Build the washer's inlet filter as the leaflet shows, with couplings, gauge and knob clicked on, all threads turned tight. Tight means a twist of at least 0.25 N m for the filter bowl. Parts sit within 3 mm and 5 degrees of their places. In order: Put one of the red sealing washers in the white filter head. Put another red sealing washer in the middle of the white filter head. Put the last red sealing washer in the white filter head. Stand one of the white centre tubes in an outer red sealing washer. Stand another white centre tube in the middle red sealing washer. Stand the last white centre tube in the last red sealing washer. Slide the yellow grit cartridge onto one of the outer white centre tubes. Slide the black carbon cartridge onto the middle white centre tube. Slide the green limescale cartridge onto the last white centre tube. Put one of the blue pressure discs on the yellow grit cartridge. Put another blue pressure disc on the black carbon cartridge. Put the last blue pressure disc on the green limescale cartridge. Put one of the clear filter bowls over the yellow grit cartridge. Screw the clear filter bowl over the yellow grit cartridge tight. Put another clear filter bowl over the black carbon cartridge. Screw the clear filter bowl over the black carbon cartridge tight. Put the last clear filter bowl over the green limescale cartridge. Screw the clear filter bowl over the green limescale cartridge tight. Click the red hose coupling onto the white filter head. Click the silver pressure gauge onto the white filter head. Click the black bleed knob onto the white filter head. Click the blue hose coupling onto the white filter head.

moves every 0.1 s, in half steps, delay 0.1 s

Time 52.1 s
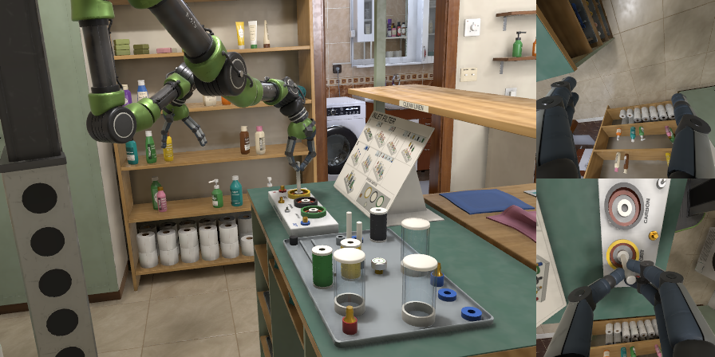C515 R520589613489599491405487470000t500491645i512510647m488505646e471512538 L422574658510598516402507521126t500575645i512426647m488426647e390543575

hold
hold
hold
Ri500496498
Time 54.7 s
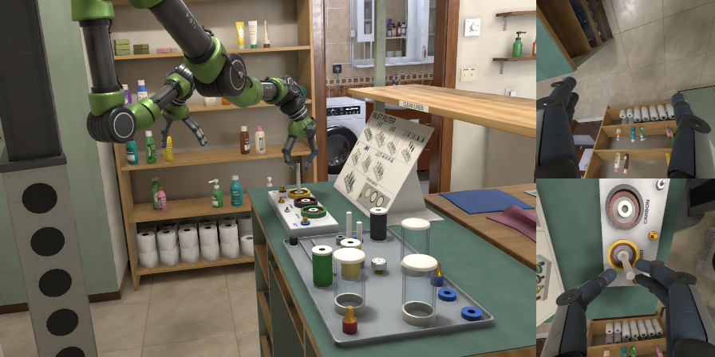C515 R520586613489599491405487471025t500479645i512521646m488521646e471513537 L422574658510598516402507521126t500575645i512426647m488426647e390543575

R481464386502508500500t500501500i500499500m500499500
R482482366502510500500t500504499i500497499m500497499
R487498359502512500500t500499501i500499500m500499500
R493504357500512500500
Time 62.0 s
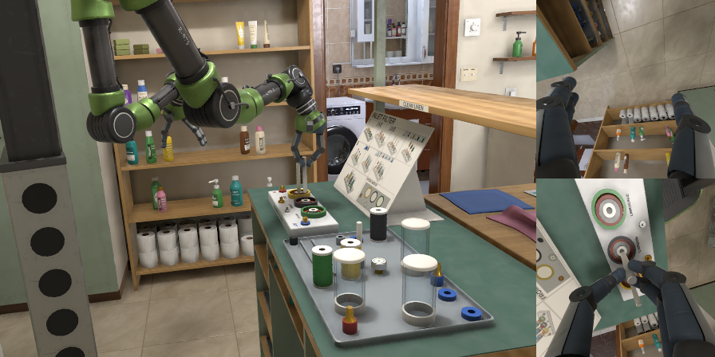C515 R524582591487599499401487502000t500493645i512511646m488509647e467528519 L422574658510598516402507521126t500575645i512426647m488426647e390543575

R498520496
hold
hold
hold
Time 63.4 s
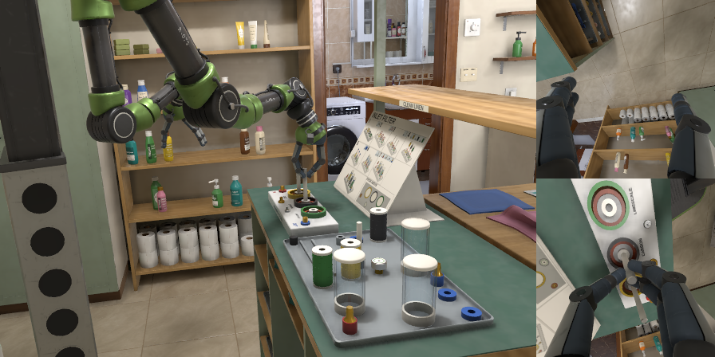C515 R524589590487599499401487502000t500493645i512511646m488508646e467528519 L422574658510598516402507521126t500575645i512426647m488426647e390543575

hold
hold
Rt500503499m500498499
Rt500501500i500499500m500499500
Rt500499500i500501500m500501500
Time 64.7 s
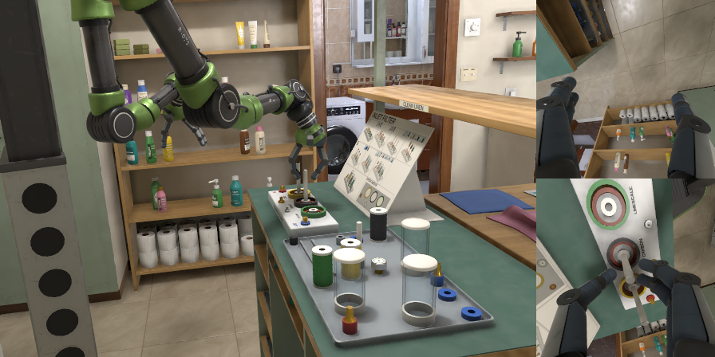C515 R524590591487599499401487502029t500479646i512526647m488523646e467528519 L422574658510598516402507521126t500575645i512426647m488426647e390543575

Ri500494500m500497500
Ri500495500
hold
hold
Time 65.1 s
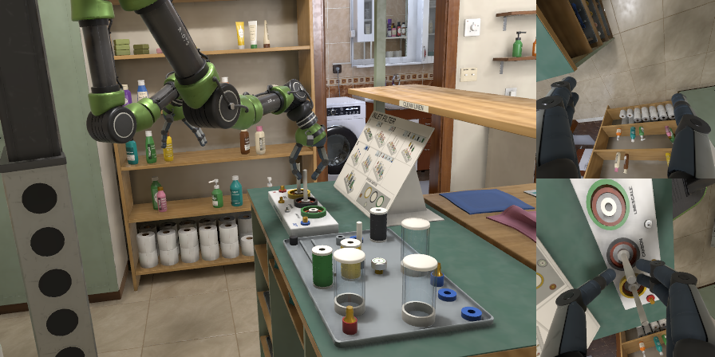C515 R524590591487599499401487502027t500478646i512522647m488522646e467528519 L422574658510598516402507521126t500575645i512426647m488426647e390543575

hold
hold
hold
R498472498t500503500i500497500m500497501
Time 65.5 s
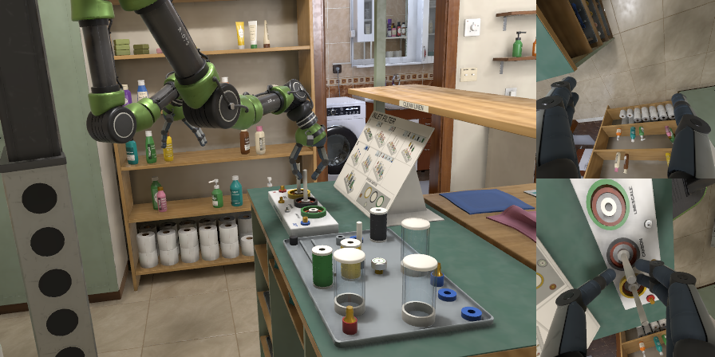C515 R524590591487599499401487502027t500478646i512521647m488522646e467528519 L422574658510598516402507521126t500575645i512426647m488426647e390543575

R500442494t500504499i500498499m500499500
R504418476t500502500i500498500m500498500
R510416449t500503499i500498499m500498499
R519436415500502500500t500500501i500499500m500498500
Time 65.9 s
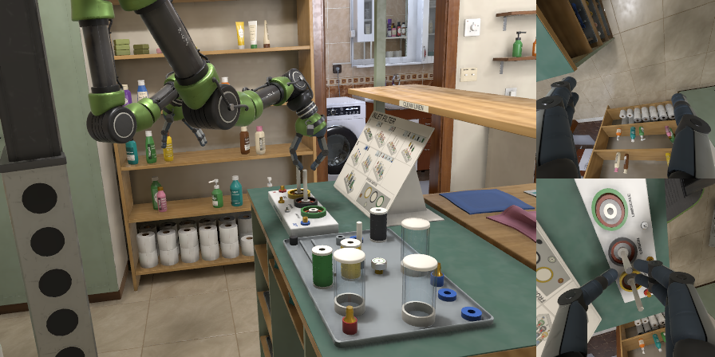C515 R525580589488599499401488502022t500480645i512519646m488520646e467529518 L422574658510598516402507521126t500575645i512426647m488426647e390543575

R524462390t500499500m500499500
R528486372500504500500t500499500
R530496366500504500500
R530502364500504500500
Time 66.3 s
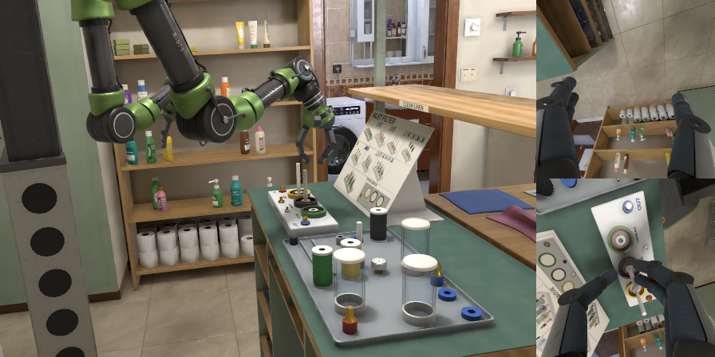C515 R529574571488599500401488503021t500480645i512518646m488519646e465534508 L422574658510598516402507521126t500575645i512426647m488426647e390543575

R530504366500504500500
R528506366498504500500
R528508368498504500500
R528508368500504500500
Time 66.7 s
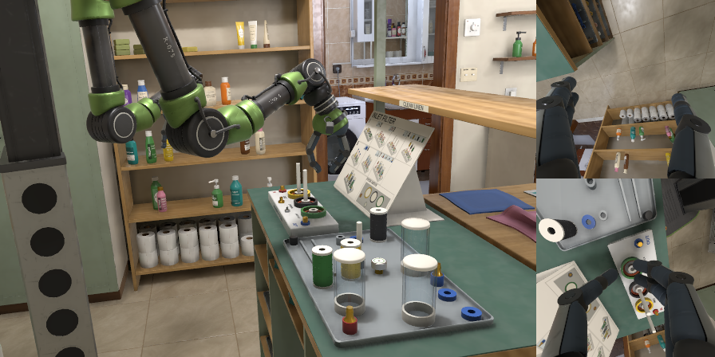C515 R534575551488599501401488505021t500480645i512518646m488519646e461539495 L422574658510598516402507521126t500575645i512426647m488426647e390543575

R530510366500504500500
R530512366500506500500
R530514366
R528516368498504498500
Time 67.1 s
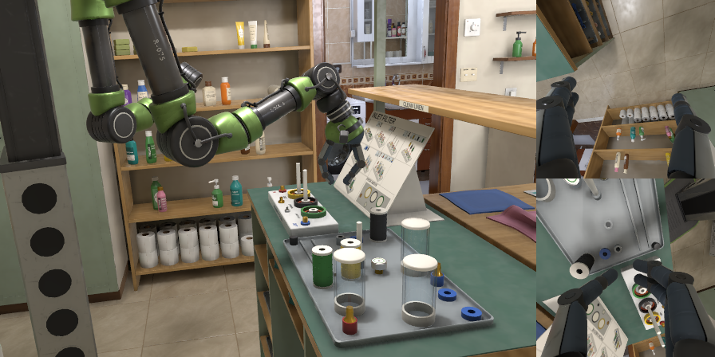C515 R539577529487599501401487508021t500480645i512518646m488519646e457541486 L422574658510598516402507521126t500575645i512426647m488426647e390543575

R528518370498504498500
R525524378
R524528390500504498500
R516536419
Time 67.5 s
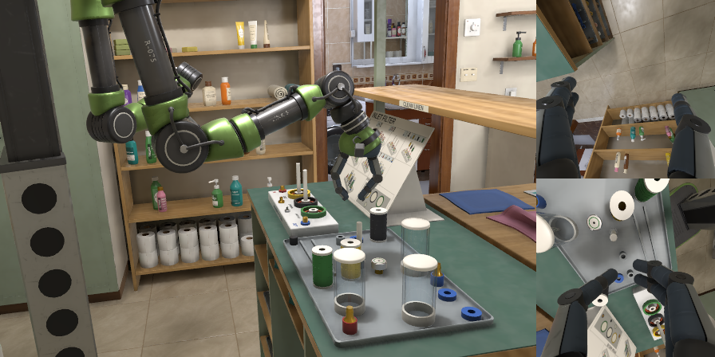C515 R545580504488599501401488510021t500480645i512518646m488519646e454542481 L422574657510598516402507521126t500575645i512426647m488426647e390543575

R508540448
R504530474
hold
hold
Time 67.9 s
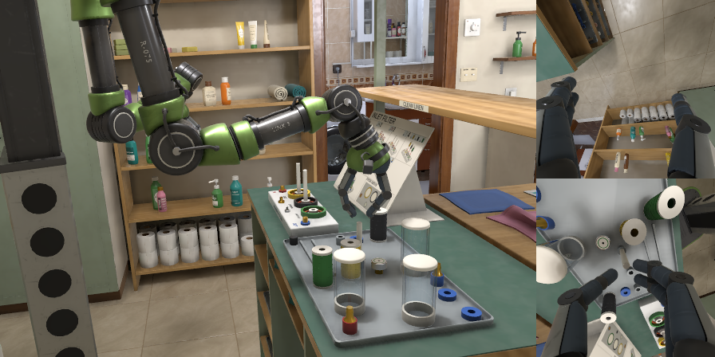C515 R547586496488599502401488511021t500480645i512518646m488519646e453542479 L423574657510598516402507521126t500575645i512426647m488426647e390543575

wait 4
R498498500
hold
hold
R496522500
R496544500
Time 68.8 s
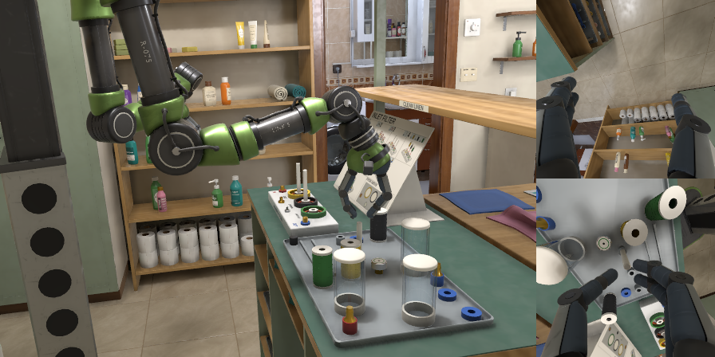C515 R547587496488599501401488511021t500480645i512518646m488519646e453542478 L423574657510598516402507521126t500575645i512426647m488426647e390543575

R496556500
R498552500
R498534500500500500500
R498518498
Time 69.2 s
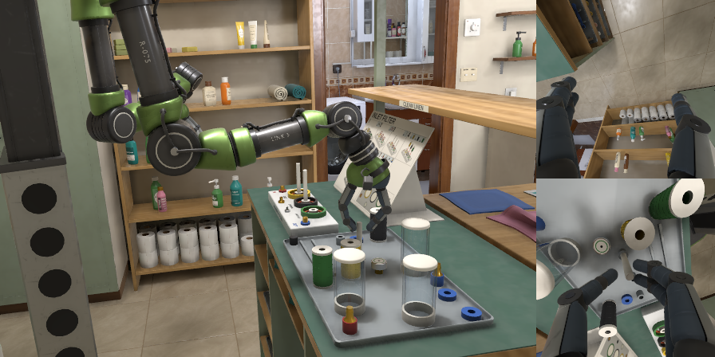C515 R547594496488599501401488511021t500480645i512518646m488519646e452543478 L422574657510598516402507521126t500575645i512426647m488426647e390543575

hold
hold
hold
Rt500504500i500497500m500496500
R498498500i500496500
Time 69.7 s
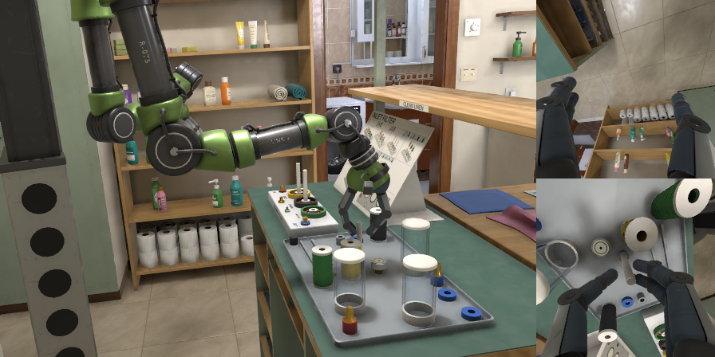C515 R547597496488599501401488511021t500481645i512518646m488519646e452543478 L422574657510598516402507521126t500575645i512426647m488426647e390543575

Rt500504500m500496500
Rt500504500i500496500m500495500
Rt500504500i500496500
Rt500504500i500496500m500495500
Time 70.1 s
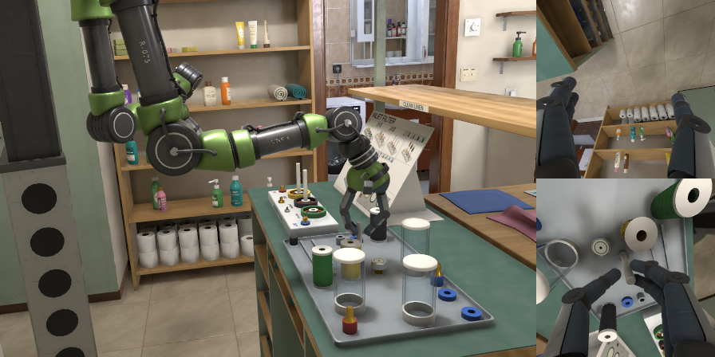C515 R547597496488599501401488511011t500486645i512514646m488513646e452543478 L423574657510598516402507521126t500575645i512426647m488426647e390543575

Rt500504500i500496500m500495500
Rt500504500i500496500m500495500
Rt500505500i500496500m500495500
Rt500499500i500495500m500495500
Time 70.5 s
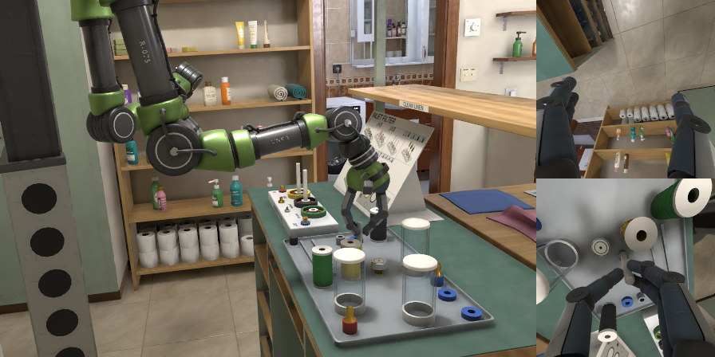C515 R547597496488599501401488511003t500490646i512510647m488509647e452543478 L423574657510598516402507521126t500575645i512426647m488426647e390543575

Ri500495500
Rt500502499i500499499m500498499
Rt500507498i500498498m500497498
Rt500508498i500498498m500497498
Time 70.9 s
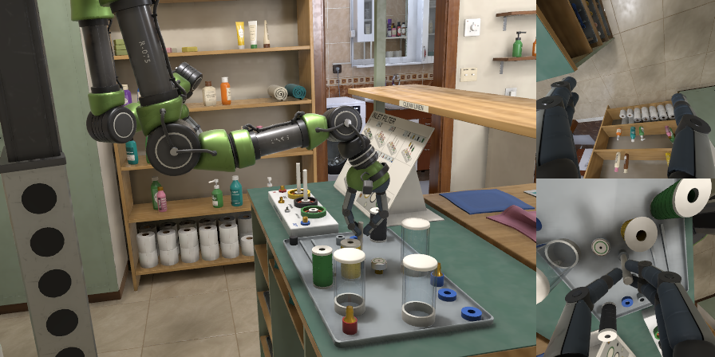C515 R547597496488599501401488511002t500488646i512508647m488507647e452543478 L422574657510598516402507521126t500575645i512426647m488426647e390543575

R498496498
R498478498
R498456504
R492434523
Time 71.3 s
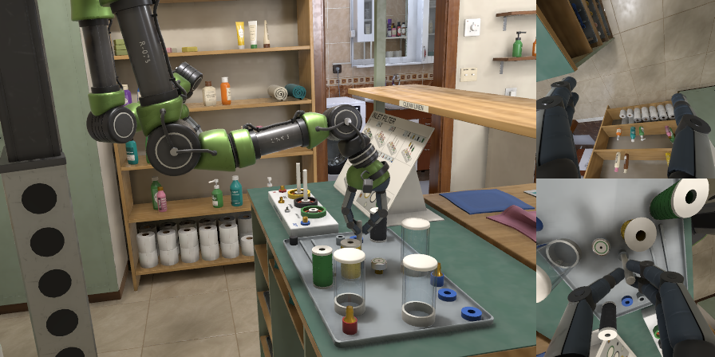C515 R547595496488599501401488511000t500491646i512509647m488507647e452543478 L423574657510598516402507521126t500575645i512426647m488426647e390543575

R486424551
R478428581
R472440602
R467450616
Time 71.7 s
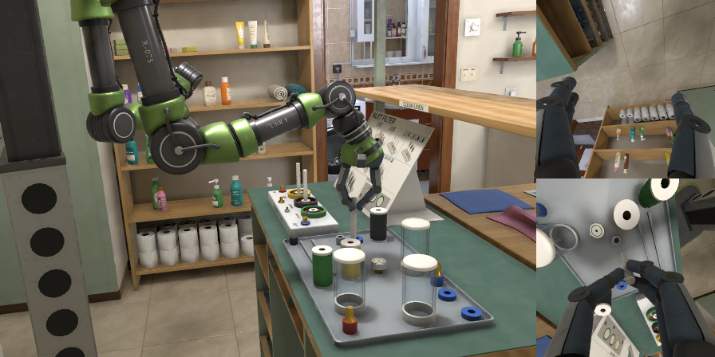C515 R545585503489599501401488511000t500491646i512509647m488507647e453542480 L422574657510598516402507521126t500575645i512426647m488426647e390543575

R467456622
R465462622
R466464624
R464466624
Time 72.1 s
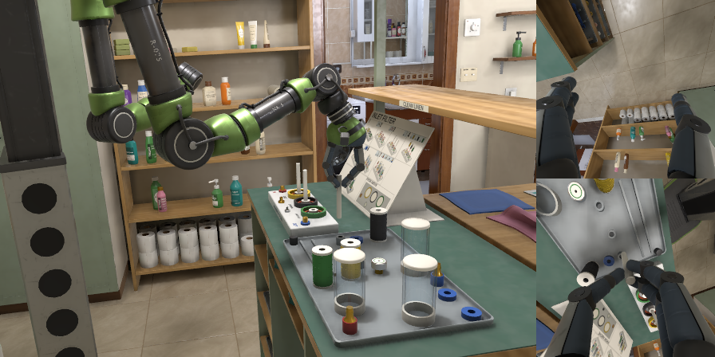C515 R540577523489599501401489511000t500491646i512509647m488507647e455542484 L423574658510598516402507521126t500575645i512426647m488426647e390543575

R464464624
R464466624
R465466622
R467468616
